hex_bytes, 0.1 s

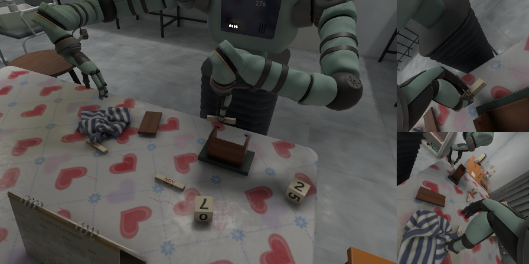R -293 385 616, 0 100 0, 79 0 -62, 68, tips 13 -1 104, 18 80 105, 3 79 105. L 82 440 571, -6 96 -29, -8 -29 -95, 9, tips 13 -27 104, 17 -48 105, 3 -49 105. Base. Camera 530, 2 66 75, 100 -3 0

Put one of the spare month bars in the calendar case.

8008008008008008002858008008008008008008008008008B383B7F777B7DB8C1FFF800800800800800800800800800800800800
